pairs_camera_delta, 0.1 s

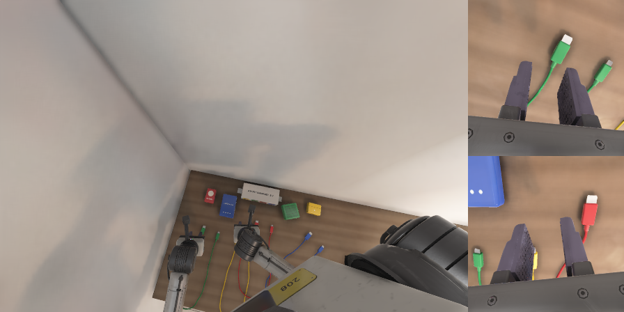R 47 299 777, 0 4 100, 100 2 0, 31. L -159 335 759, 1 4 100, 100 4 -1, 31. Base. Head -29 69. Camera 895, 0 -36 -93

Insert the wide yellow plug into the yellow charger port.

R: position x=-18 y=+26 z=-3 rotation rx=-0.5 ry=+2.6 rz=+6.7 | L: position x=+8 y=-5 z=+6 rotation rx=-0.5 ry=+3.0 rz=+8.0 | base forward=+0 left=+0 turn_left=+0.0 | head pan=+0.1 tilt=+0.0
